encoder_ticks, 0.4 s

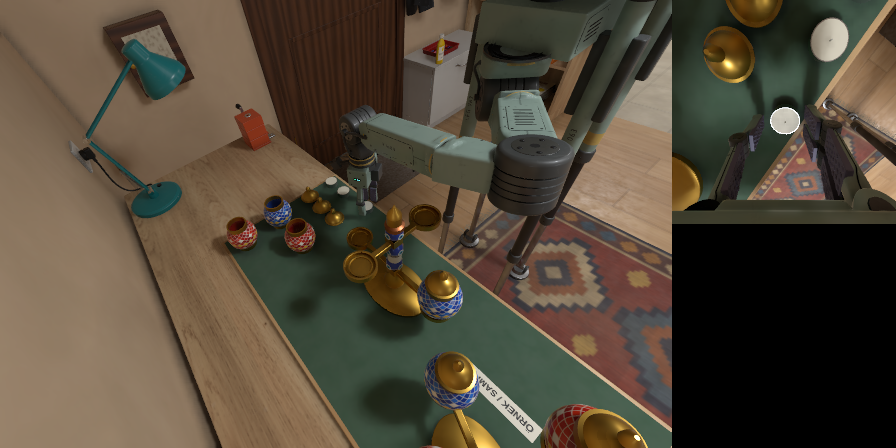R joints -39 101 92 134 84 82 -31, 534 -162 41, 1 0 -100, -89 -46 -1, 51. Torso joints 612. Base. Camera 926 312 664, -34 -57 -75, -76 63 -14
1604,3196,3090,3570,2998,2975,1691,51,612,0,0,2048

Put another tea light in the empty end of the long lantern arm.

1604,3193,3096,3571,3004,2972,1689,34,612,0,0,2048
